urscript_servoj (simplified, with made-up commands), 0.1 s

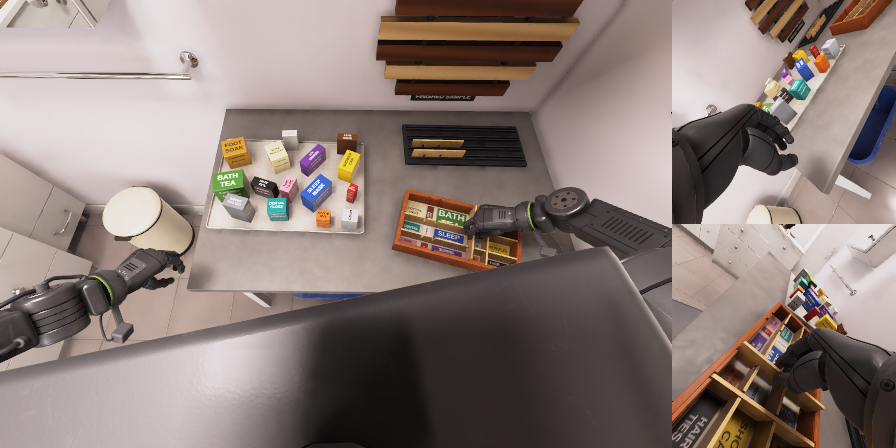R joints -27 66 -10 89 118 -44 -97, 304 -398 60, 3 6 -100, 46 89 7, 0, tips 12 34 104, 20 44 105, 4 45 105, -8 35 47, -18 35 43. L joints 4 88 -58 125 2 -12 57, 323 283 141, 8 -6 -99, -78 61 -10, 12, tips 13 -26 105, 20 -52 105, 6 -51 105, -9 -34 56, -18 -33 50. Torso joints 882. Base. Head -12 66. Camera 110 -12 728, 40 -8 -91, -20 -98 0
right: servoj([-0.4675, 1.1503, -0.1765, 1.5453, 2.0682, -0.7712, -1.6881])
right: rq_move(255)
right: set_thumb([0.012, 0.034, 0.104])
right: set_index([0.020, 0.044, 0.105])
right: set_middle([0.004, 0.045, 0.105])
right: set_ring([-0.008, 0.035, 0.047])
right: set_little([-0.018, 0.035, 0.043])
left: servoj([0.0710, 1.5305, -1.0078, 2.1831, 0.0388, -0.2150, 0.9903])
left: rq_move(216)
left: set_thumb([0.013, -0.026, 0.105])
left: set_index([0.020, -0.052, 0.105])
left: set_middle([0.006, -0.051, 0.105])
left: set_ring([-0.009, -0.034, 0.056])
left: set_little([-0.018, -0.033, 0.050])
set_torso([0.882])
set_base([0.000, 0.000, 0.0000])
set_head([-0.2024, 1.1510])

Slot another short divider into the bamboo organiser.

right: servoj([-0.4321, 1.1278, -0.2001, 1.5143, 2.0557, -0.7905, -1.6928])
right: set_thumb([0.017, 0.063, 0.088])
right: set_index([0.016, 0.027, 0.097])
right: set_middle([0.004, 0.032, 0.098])
right: set_ring([-0.008, 0.034, 0.048])
left: servoj([0.0708, 1.5306, -1.0078, 2.1831, 0.0380, -0.2148, 0.9911])
left: rq_move(217)
left: set_thumb([0.013, -0.026, 0.104])
left: set_middle([0.006, -0.051, 0.104])
set_base([0.000, 0.000, -0.0001])
set_head([-0.2023, 1.1497])
